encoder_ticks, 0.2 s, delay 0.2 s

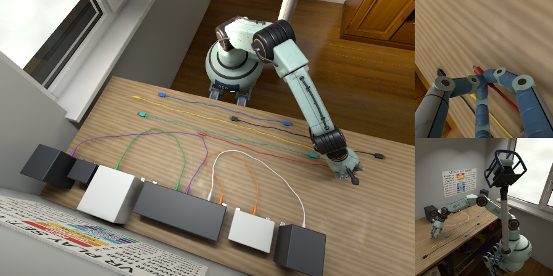R joints -44 41 67 31 41 112, 436 584 834, -2 62 -78, 0 -78 -62, 0, tips 0 -4 142, 9 2 144, -10 2 144. Torso joints 97. Base. Camera 794 190 1649, -38 -18 -91, -31 95 -6
1545,2509,2809,2397,2520,3323,0,0,-4,142,9,2,144,-10,2,144,97,0,0,2048

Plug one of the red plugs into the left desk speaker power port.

1485,2677,2507,2301,2610,3479,27,0,14,129,-23,-13,116,21,-12,117,97,0,0,2048
